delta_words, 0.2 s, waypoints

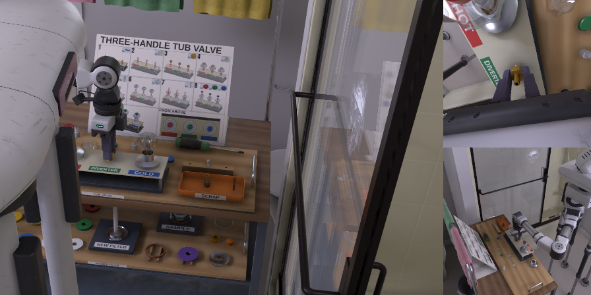R -241 769 1213, 0 100 0, 17 1 99, 21. Base. Camera 1700, 3 52 85, 100 -7 0

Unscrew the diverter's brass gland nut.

R right 0 open 10 B500500500
